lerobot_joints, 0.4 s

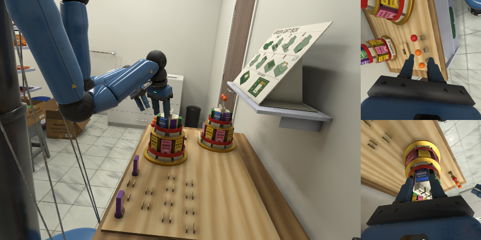R joints -36 11 111 3 -106 -10, 444 64 236, 19 21 -96, -74 67 0, 43. L joints 53 -3 106 36 -101 2, 384 408 152, 46 -35 -81, -59 56 -58, 36. Torso joints 838. Base. Camera 339 -821 523, 20 92 -33, 98 -17 11
{"right_j1.pos": -36.0, "right_j2.pos": 11.4, "right_j3.pos": 110.6, "right_j4.pos": 3.3, "right_j5.pos": -106.0, "right_j6.pos": -10.5, "right_grip.pos": 46, "left_j1.pos": 53.3, "left_j2.pos": -2.8, "left_j3.pos": 105.9, "left_j4.pos": 36.2, "left_j5.pos": -100.9, "left_j6.pos": 2.3, "left_grip.pos": 38, "t1.pos": 838.1, "forward.pos": 0.0, "left.pos": 0.0, "turn_left.pos": 0.0}

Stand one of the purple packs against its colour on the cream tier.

{"right_j1.pos": -33.0, "right_j2.pos": 6.3, "right_j3.pos": 116.8, "right_j4.pos": 1.9, "right_j5.pos": -110.6, "right_j6.pos": -0.4, "right_grip.pos": 46, "left_j1.pos": 53.3, "left_j2.pos": -2.8, "left_j3.pos": 105.9, "left_j4.pos": 36.2, "left_j5.pos": -100.9, "left_j6.pos": 2.3, "left_grip.pos": 38, "t1.pos": 838.0, "forward.pos": -0.1, "left.pos": 0.2, "turn_left.pos": 0.0}
